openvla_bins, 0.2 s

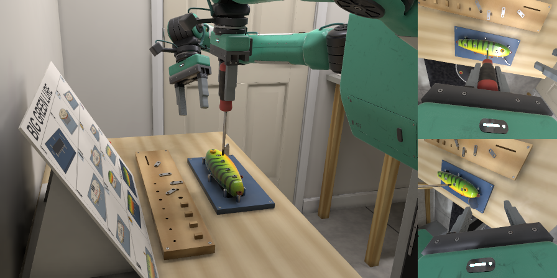R -40 -80 1026, 11 98 -15, -70 18 69, 70. L 37 -96 847, -3 94 34, -28 -33 90, 29. Base. Camera 387, 3 -94 -34

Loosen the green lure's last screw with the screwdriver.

128 128 128 128 128 128 161 127 126 130 125 212 158 43 128 128 128
